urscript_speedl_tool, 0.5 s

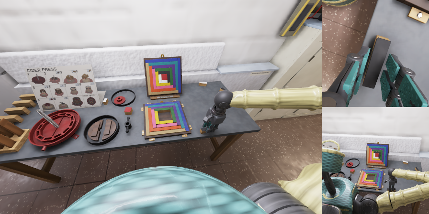R 291 593 382, 0 100 0, -20 0 98, 30. Base. Camera 1347, 0 73 68, 100 0 0

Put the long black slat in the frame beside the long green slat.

speedl(in_tool([0.000, 0.001, 0.009, 0.00, 0.00, 0.00]), a=5)
rq_move(193)
set_base([0.000, 0.000, 0.000])
